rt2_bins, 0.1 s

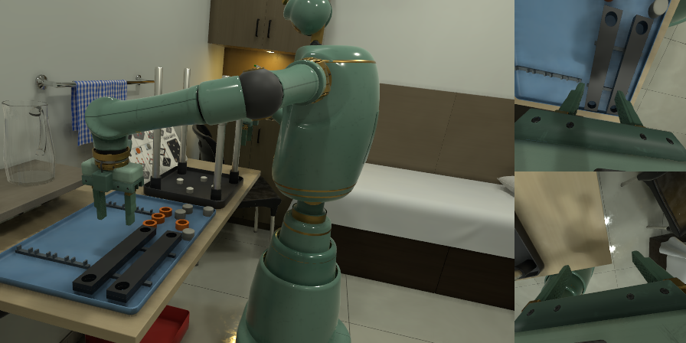R 330 -347 899, 0 0 -100, 0 -100 0, 110. L 413 562 892, 0 -8 -100, -100 1 0, 56. Base. Camera 24 1171 1231, 15 -94 -29, -98 -19 11

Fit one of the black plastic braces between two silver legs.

0 128 128 128 128 128 128 0 129 132 122 131 127 128 125 128 128 128
